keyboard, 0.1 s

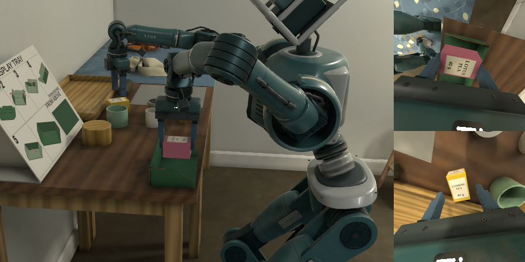R -258 587 1821, 0 100 0, 47 0 -88, 67. L -36 556 1288, -1 100 0, -100 -1 6, 69. Base. Camera 668, 1 37 93, 100 -3 0

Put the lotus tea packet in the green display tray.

R> a1 f7 L> f8 x10
